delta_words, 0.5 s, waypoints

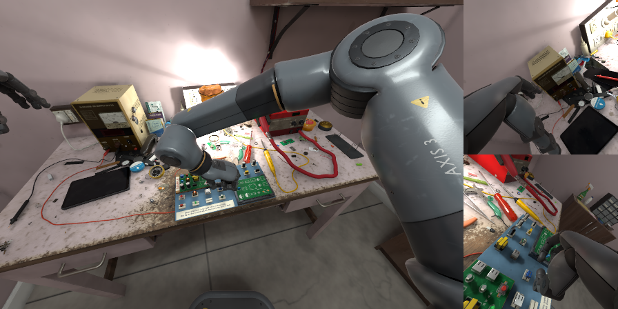R -23 414 295, 0 100 0, 98 0 20, 4, tips 17 32 108, 25 60 109, 6 44 75, -13 41 66. L -500 181 335, 0 100 -1, 21 -1 -98, 96, tips 17 13 122, 29 -106 123, 6 -107 125, -18 -107 121. Base. Head 0 43. Camera 465, 0 68 73, 100 0 0

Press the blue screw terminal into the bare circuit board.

R left 13 down 9 away 1 cw 7 close 1t500501500i500500501m500500500r500500500 L right 0 B500500500
